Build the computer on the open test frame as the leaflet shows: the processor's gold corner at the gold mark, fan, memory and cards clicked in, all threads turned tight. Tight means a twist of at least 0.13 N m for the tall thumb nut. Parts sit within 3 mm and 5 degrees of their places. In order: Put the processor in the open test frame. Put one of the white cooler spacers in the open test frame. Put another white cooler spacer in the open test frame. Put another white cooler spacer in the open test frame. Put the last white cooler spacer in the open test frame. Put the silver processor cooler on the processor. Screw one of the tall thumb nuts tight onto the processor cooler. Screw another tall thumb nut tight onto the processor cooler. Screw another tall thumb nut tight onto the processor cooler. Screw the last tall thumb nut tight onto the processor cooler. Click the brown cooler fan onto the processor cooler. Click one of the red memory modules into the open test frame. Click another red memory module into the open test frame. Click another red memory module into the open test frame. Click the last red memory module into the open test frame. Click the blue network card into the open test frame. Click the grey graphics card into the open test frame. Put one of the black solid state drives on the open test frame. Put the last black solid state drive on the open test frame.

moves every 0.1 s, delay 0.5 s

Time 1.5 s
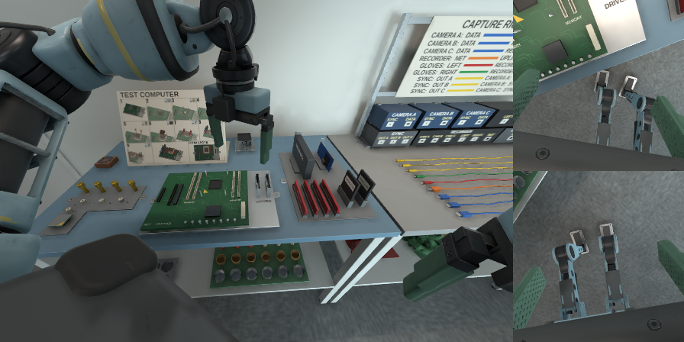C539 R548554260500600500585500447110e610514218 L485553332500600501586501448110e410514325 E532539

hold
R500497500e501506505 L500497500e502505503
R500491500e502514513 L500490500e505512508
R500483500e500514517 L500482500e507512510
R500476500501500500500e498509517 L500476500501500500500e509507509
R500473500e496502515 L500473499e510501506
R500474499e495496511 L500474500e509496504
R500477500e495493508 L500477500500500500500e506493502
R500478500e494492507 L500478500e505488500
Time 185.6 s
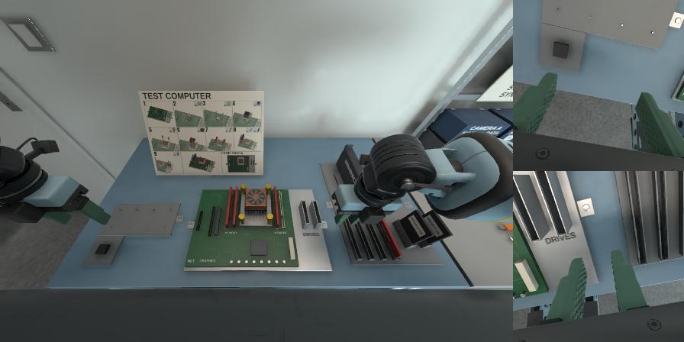C550 R554607297500600500600500500026e626554270 L400592292500600500600500501078e349542234 E500550

R516501496
hold
R500500500500500500500
hold
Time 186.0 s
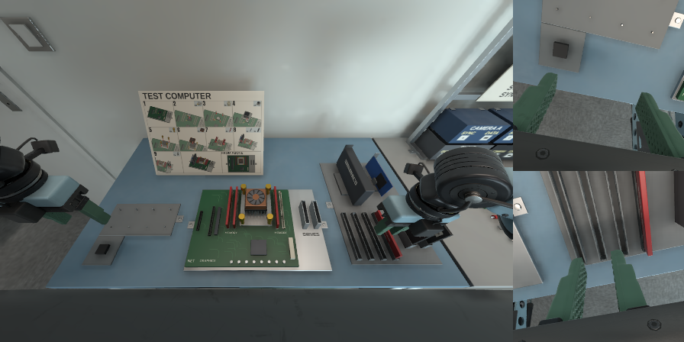C550 R577608292500600500600500500026e638549245 L400592292500600500600500501078e349542234 E500550

hold
hold
R505511508500500500494
R510523517
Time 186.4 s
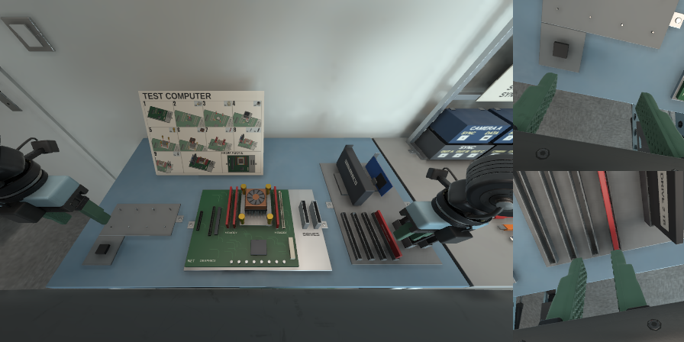C550 R586608289500600500600500500026e640547236 L400592292500600500600500501078e349542234 E500550

R512533522
R512536521
R508532513
R503524505e498503507
R501513501
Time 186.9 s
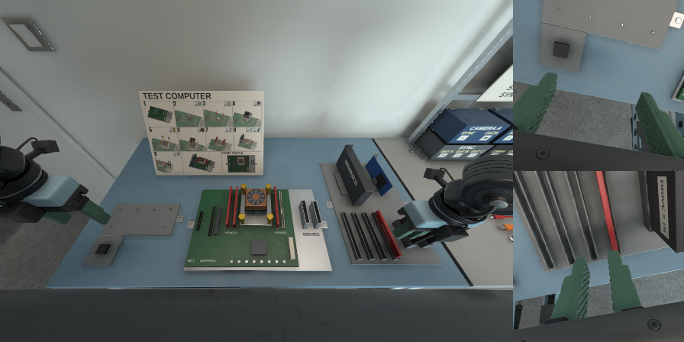C550 R587611292500600500600500500020e640547236 L400592292500600500600500501078e349542234 E500550

hold
hold
hold
R500500500500500500480
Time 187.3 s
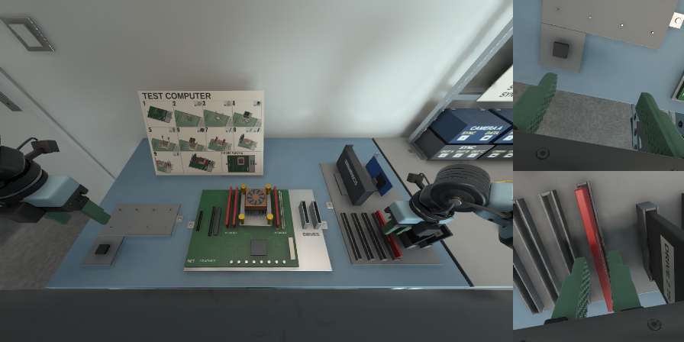C550 R591625298500600500600500500020e639551241 L400592292500600500600500501078e349542234 E500550

hold
hold
hold
hold
hold
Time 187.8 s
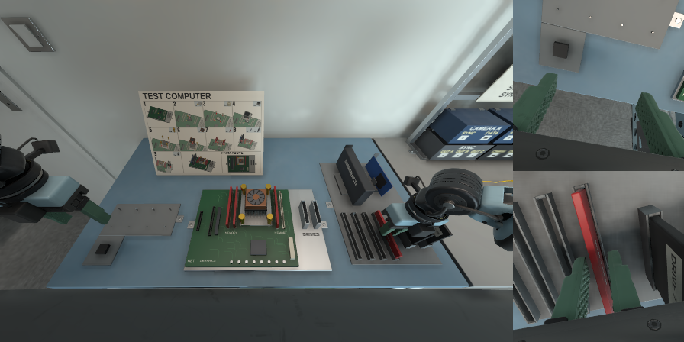C550 R591627299500600500600500500020e639551242 L400592292500600500600500501078e349542234 E500550

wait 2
R498488500
R495475501
R481469505
R467471509
R456479512
R451488513
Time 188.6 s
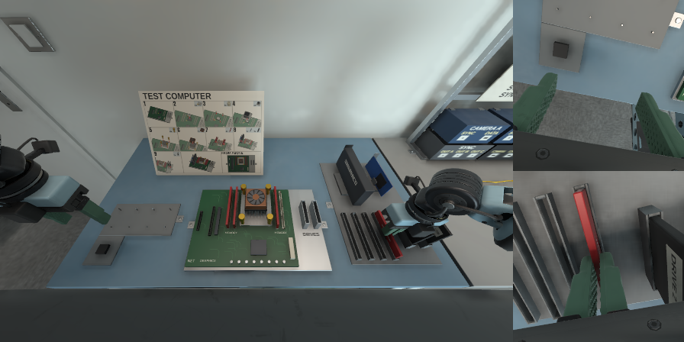C550 R591627299500600500600500500006e639551242 L400592292500600500600500501078e349542234 E500550

R449494513e477508548
R449496514e473506548
R449497514
R448498514
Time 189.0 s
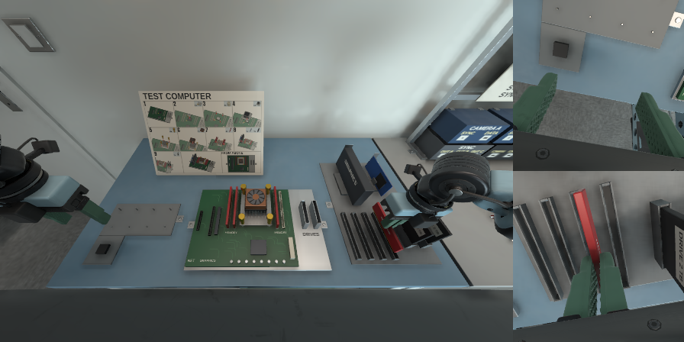C550 R583616301500600500600500500006e637551247 L400592292500600500600500501078e349542234 E500550

R449498513
R449497513
R449497514
R449499514
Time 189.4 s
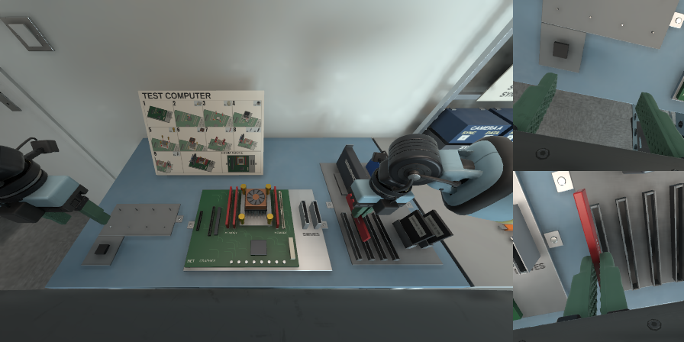C550 R562612306500600500600500500006e628554267 L400592292500600500600500501078e349542234 E500550

R450505513e456503527
R455512511
R472518507
R488521503
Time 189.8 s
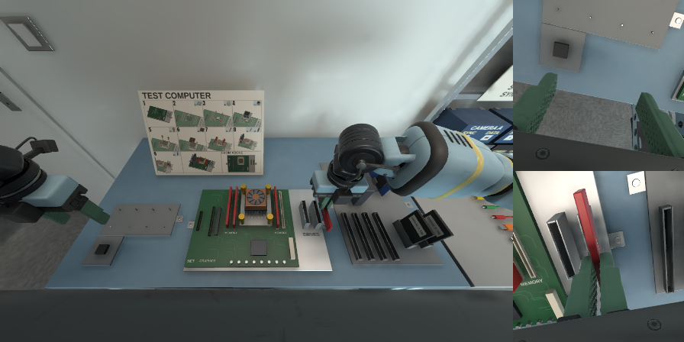C550 R540611312500600500600500500006e611557285 L400592292500600500600500501078e349542234 E500550

R498514501
hold
hold
hold
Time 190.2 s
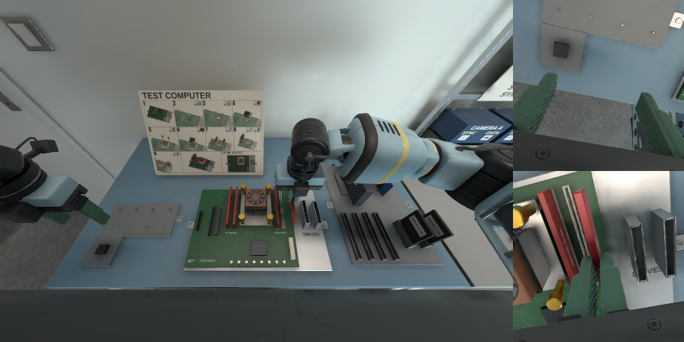C550 R519613318500600500600500500006e592559297 L400592291500600500600500501078e349542234 E500550

R500504500
R500507500
R500507500
R500505500
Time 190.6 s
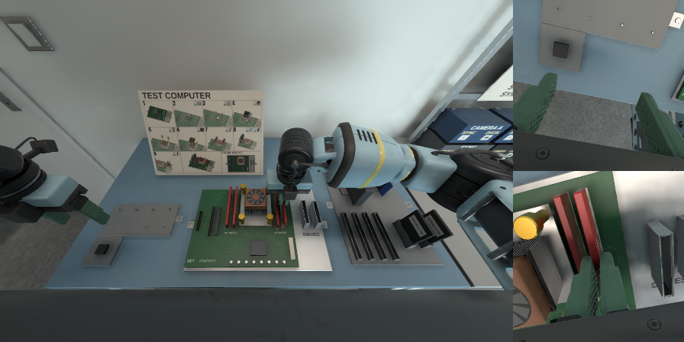C550 R515619319500600500600500500006e589562297 L400592292500600500600500501078e349542234 E500550

R500504500
R500504500
R500506499
R500508499
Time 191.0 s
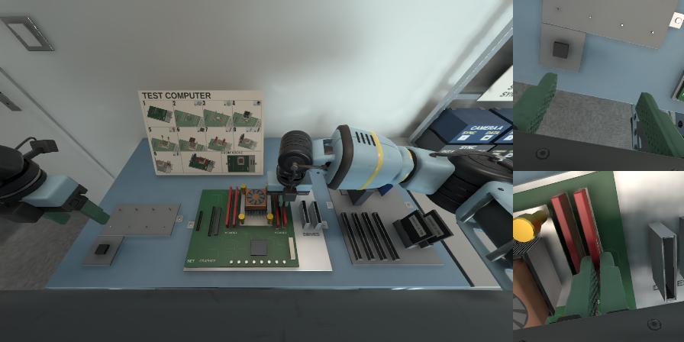C550 R515621318500600500600500500006e589563297 L400592292500600500600500501078e349542234 E500550

R501509499499500500500
R501511499
R501512499
R501512499
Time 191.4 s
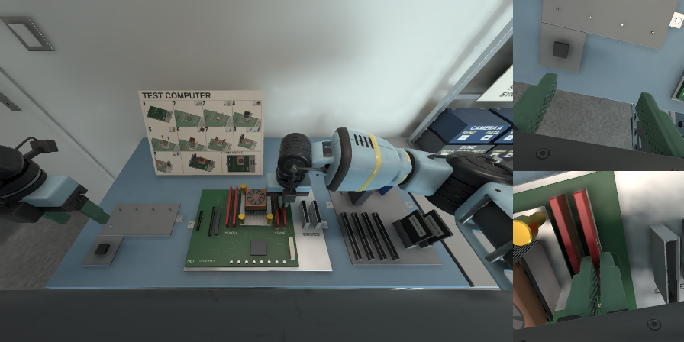C550 R515622319500600500600500500006e589564297 L400592292500600500600500501078e349542234 E500550

hold
hold
R501506499
R501502499
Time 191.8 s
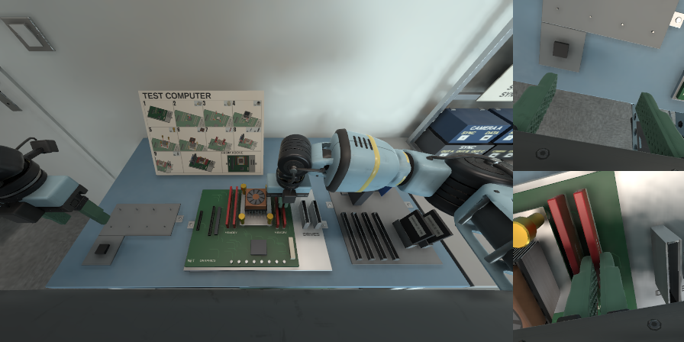C550 R516623319499600500600501500006e589564297 L400592292500600500600500501078e349542234 E500550

R501500500
R501498500
hold
R501497500
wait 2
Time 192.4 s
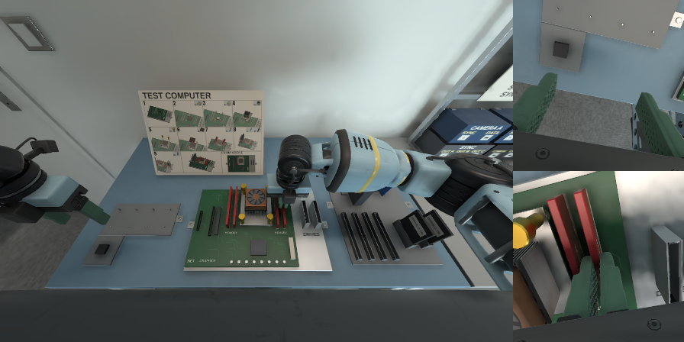C550 R516623318499600500600501500006e589564297 L400592291500600500600500501078e349542234 E500550

R500500500500500500500
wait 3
R500500500500500500510
R500500500500500500507
hold
hold
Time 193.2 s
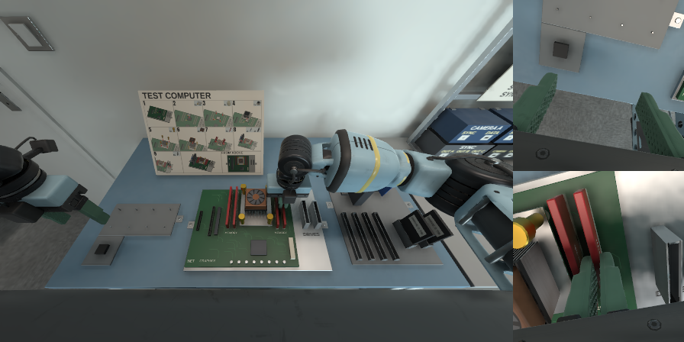C550 R515623319499600500600501500006e589564297 L400592292500600500600500501078e349542234 E500550

hold
hold
hold
R500499500
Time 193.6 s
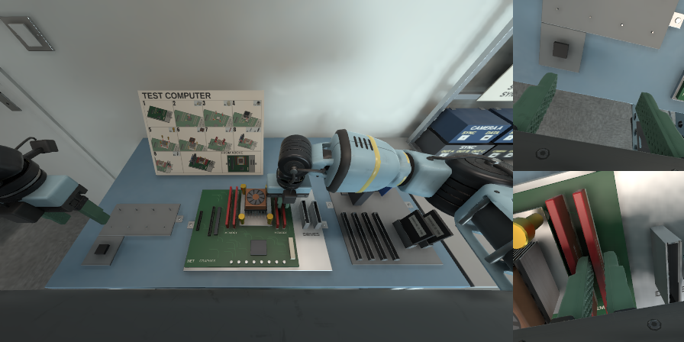C550 R516623319499600500600501500013e589564297 L400592292500600500600500501078e349542234 E500550

R501494500
R501489500
R501488500
R500490500500500499500
R500494500
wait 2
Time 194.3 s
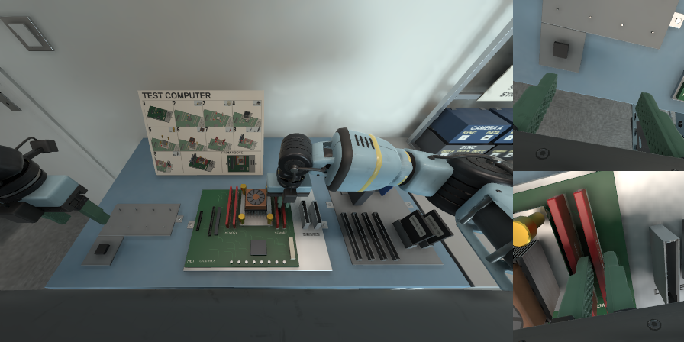C550 R516621318499600500600501500013e589564297 L400592292500600500600500501078e349542234 E500550

R513497502500500500515
R526492504
R538488506
R545485507
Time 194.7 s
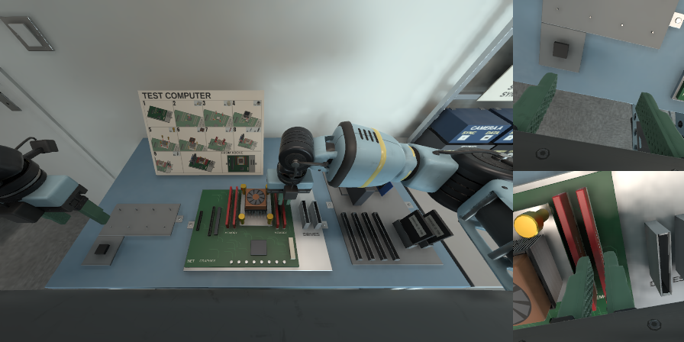C550 R516618318500600500600500500013e589562297 L400592292500600500600500501078e349542234 E500550

R549484508
R550484508
R550484508
R550484508
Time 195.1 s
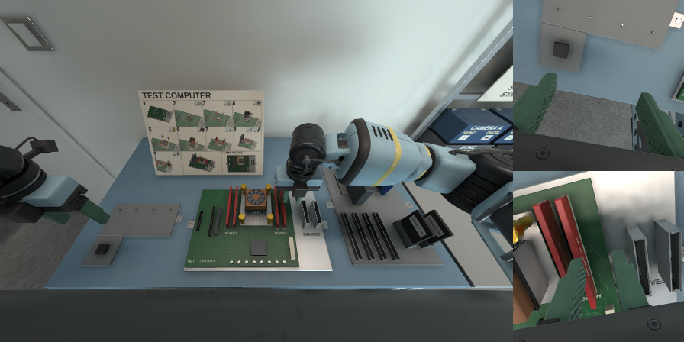C550 R523616320500600500600500500028e594560296 L400592292500600500600500501078e349542234 E500550

R549484508
R549484508
R550484507
R550484508e519488477
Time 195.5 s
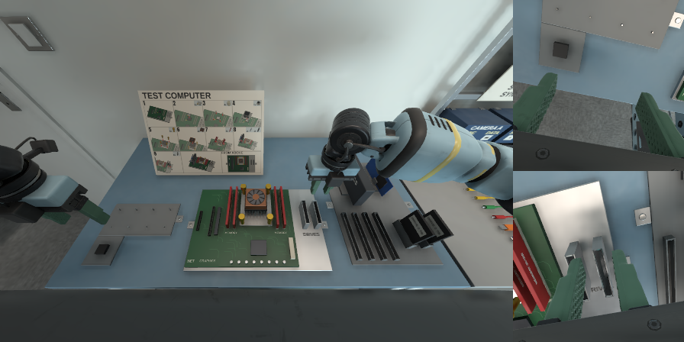C550 R544609323500600500600500500028e609556287 L400592292500600500600500501078e349542234 E500550

R549484508
R549484508
R549484508
R546485507
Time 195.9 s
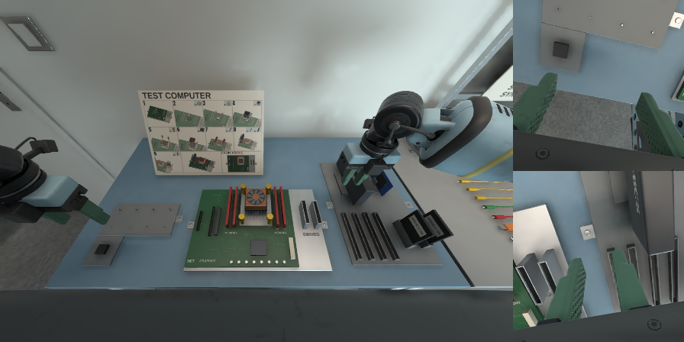C550 R566602326500600500600500500028e621552276 L400592292500600500600500501078e349542234 E500550

R537488506500500500500
R526492504
R514496502
hold
